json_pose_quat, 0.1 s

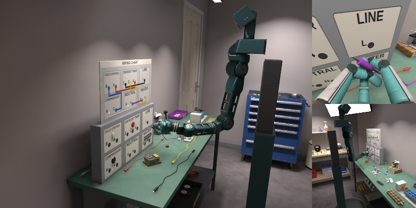R 546 218 1024, 94 -24 -23, -34 -76 -56, 14, tips 0 30 105, -1 -1 144, 13 -7 129. Base. Camera -61 1586 1504, 38 -90 -21, -92 -40 3
{"arm": {"position": [0.546, 0.218, 1.024], "rotation": [0.111, -0.713, 0.330, -0.609], "gripper": 0.014, "thumb": [0.000, 0.030, 0.105], "index": [-0.001, -0.001, 0.144], "middle": [0.013, -0.007, 0.129]}, "base": [0.000, 0.000, 0.000]}

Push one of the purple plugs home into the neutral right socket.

{"arm": {"position": [0.546, 0.222, 1.034], "rotation": [0.096, -0.709, 0.293, -0.634], "gripper": 0.025, "thumb": [0.000, 0.029, 0.106], "index": [-0.015, -0.009, 0.130], "middle": [0.014, -0.008, 0.129]}}
